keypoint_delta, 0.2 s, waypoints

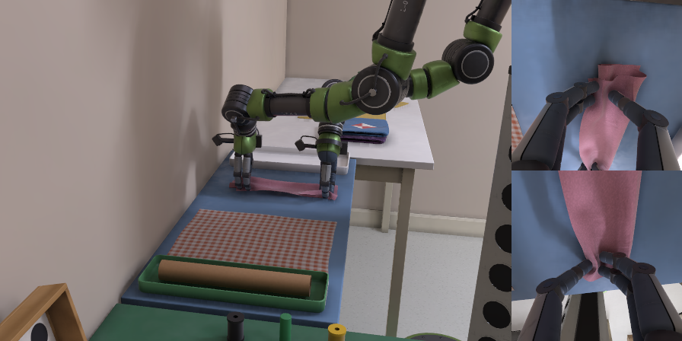R 186 566 1405, 0 100 4, 20 -4 98, 8, tips 0 -15 146, 12 12 146, -12 8 147. L -23 567 1447, -1 100 -2, 20 3 98, 15, tips 0 25 145, 12 -5 147, -12 -9 147. Base. Camera 1365, 0 34 94, 100 -1 0

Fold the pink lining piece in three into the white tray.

R501506500504499509501500494t500512495i500492497m500493497 L501506500500500492501499501t500502501i500504500m500505500 B500500500
